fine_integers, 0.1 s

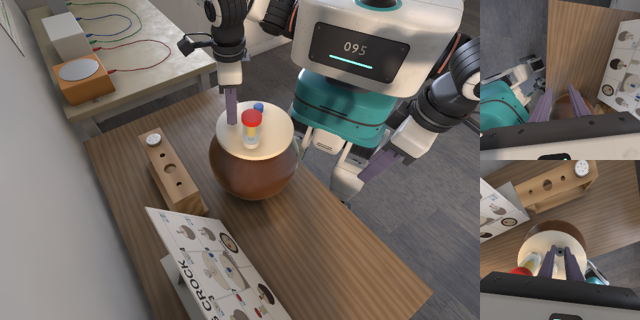R 344 -207 982, 0 0 -100, -82 -57 0, 22. L 340 137 994, -3 -17 -99, 99 -17 0, 41. Base. Camera 748 75 1441, -51 -33 -80, -53 85 -1
34413,-20728,98183,-27855,14475,-2,2168,33992,13677,99353,23149,19449,-1961,4087,0,0,0

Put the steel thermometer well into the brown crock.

34413,-20728,96883,-27918,14354,-2,3768,33997,13676,99347,23151,19450,-1961,4087,2,-3,1
